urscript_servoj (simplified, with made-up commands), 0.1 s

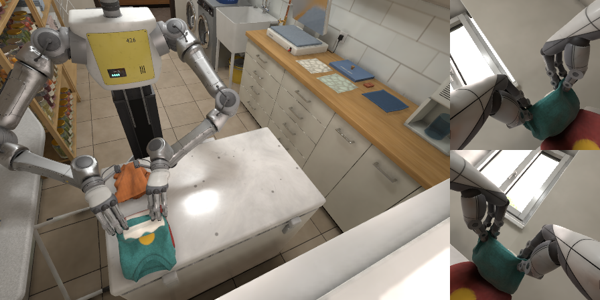R joints 41 49 -65 98 -36 -42 103, 738 -149 156, 70 17 -70, 67 17 72, 2, tips 17 40 135, 26 56 136, 8 59 137, -11 52 131. L joints 62 30 -88 90 -27 -62 110, 739 -43 155, 70 -17 -70, -68 17 -72, 1, tips 17 -41 135, 26 -58 137, 7 -59 139, -11 -52 131. Torso joints 785. Base. Camera 1083 -18 829, -58 33 -74, 41 91 9
right: servoj([0.7169, 0.8562, -1.1369, 1.7159, -0.6285, -0.7304, 1.7965])
right: rq_move(251)
right: set_thumb([0.017, 0.040, 0.135])
right: set_index([0.026, 0.056, 0.136])
right: set_middle([0.008, 0.059, 0.137])
right: set_ring([-0.011, 0.052, 0.131])
left: servoj([1.0804, 0.5250, -1.5340, 1.5781, -0.4649, -1.0897, 1.9148])
left: rq_move(252)
left: set_thumb([0.017, -0.041, 0.135])
left: set_index([0.026, -0.058, 0.137])
left: set_middle([0.007, -0.059, 0.139])
left: set_ring([-0.011, -0.052, 0.131])
set_torso([0.785])
set_base([0.000, 0.000, 0.0000])

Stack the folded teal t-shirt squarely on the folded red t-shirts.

right: servoj([0.7046, 0.8743, -1.1540, 1.7563, -0.5828, -0.7407, 1.7722])
right: rq_move(255)
right: set_thumb([0.024, 0.087, 0.108])
right: set_index([0.017, 0.027, 0.121])
right: set_middle([0.005, 0.041, 0.127])
left: servoj([1.0658, 0.5289, -1.5359, 1.6171, -0.4255, -1.1077, 1.8845])
left: rq_move(255)
left: set_thumb([0.024, -0.088, 0.108])
left: set_index([0.018, -0.028, 0.122])
left: set_middle([0.005, -0.037, 0.127])
left: set_ring([-0.011, -0.052, 0.132])
